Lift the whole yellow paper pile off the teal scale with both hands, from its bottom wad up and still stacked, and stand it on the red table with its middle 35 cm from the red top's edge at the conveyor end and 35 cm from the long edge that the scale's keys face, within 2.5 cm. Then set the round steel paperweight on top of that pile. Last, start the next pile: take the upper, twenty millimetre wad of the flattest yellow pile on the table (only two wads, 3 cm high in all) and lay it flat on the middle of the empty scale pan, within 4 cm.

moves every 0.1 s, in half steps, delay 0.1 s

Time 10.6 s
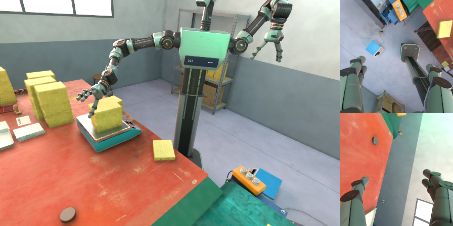C530 R403616450471540413496409459116t500430646i512563647m488563647e422566576 L640549512500600500400500502126t500575645i512426647m488426647e664481587

R417538545518520498500t500510499i500488500m500488500
R425542549519518497500t500510499i500488500m500488500
R428546554521518496500t500510499i500488500m500488500
R431548559520518494500t500509500i500488500m500488500
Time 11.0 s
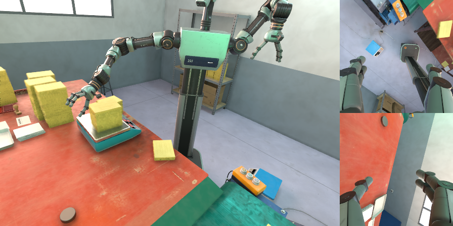C530 R384625459461552424487416448091t500440645i512549647m488549647e422563576 L640549512500600500400500502126t500575645i512426647m488426647e664481587

R433548563519518492500t500509500i500495500m500495500
R437546565519518492500t500510500i500495500m500495500
R442542569519518492500t500510500i500497500m500497500
R443542573518516491500t500511500
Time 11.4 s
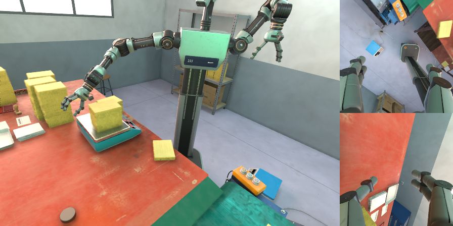C530 R370636473455565438476425439072t500451645i512540647m488540647e422565577 L640549512500600500400500502126t500575645i512426647m488426647e664481587

R446540575517516489500t500504500i500495500m500495500
R449540579516516487500i500499500m500499500
R449538583516516487500t500504500i500497500m500497500
R451534587515516486500t500515499i500491499m500491499
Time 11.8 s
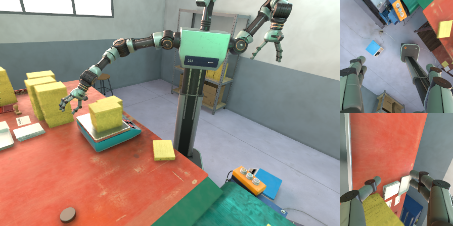C530 R358646489455575452462435434062t500457645i512537647m488537647e422566577 L640549512500600500400500502126t500575645i512426647m488426647e664481587

R454530590511514483500t500503500i500501500m500501500
R458526589508514483500
R462526589506514484500
R473532587505516485500
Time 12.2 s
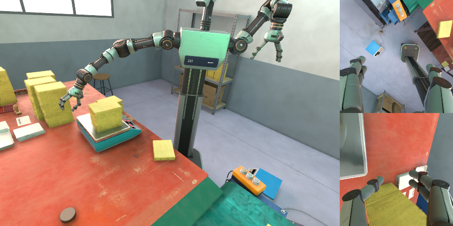C530 R348653508460584463448446434056t500463645i512536647m488536647e422567578 L640549512500600500400500502126t500575645i512426647m488426647e664481587

R487542575501516487500
R503558567501518487500
R521572558501518487500
R534578545504516488500
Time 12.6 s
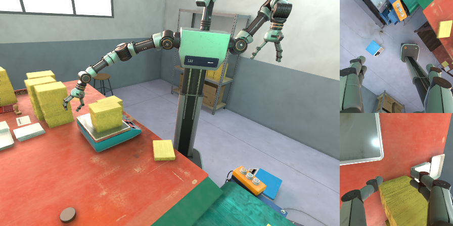C530 R346665524465588468435453441059t500461645i512537647m488537647e425573580 L640549512500600500400500502126t500575645i512426647m488426647e664481587

R542580539504516488500
R544574531505514490500
R540562524505512492500
R529540515501508494500
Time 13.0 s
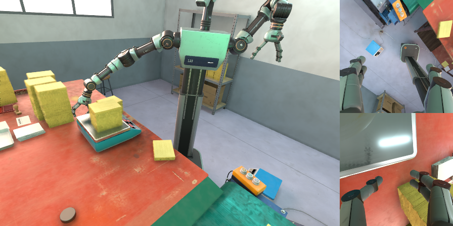C530 R354682531470592475425461447059t500461645i512537647m488537647e429584581 L640549512500600500400500502126t500575645i512426647m488426647e664481587

R518522510501504497500
hold
hold
R500496500500500500500
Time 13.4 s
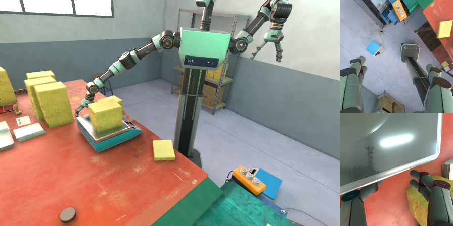C530 R357686533471593476423462449059t500461645i512537647m488537647e432588580 L640549512500600500400500502126t500575645i512426647m488426647e664481587

hold
hold
R503498501
R506498498
R512498492
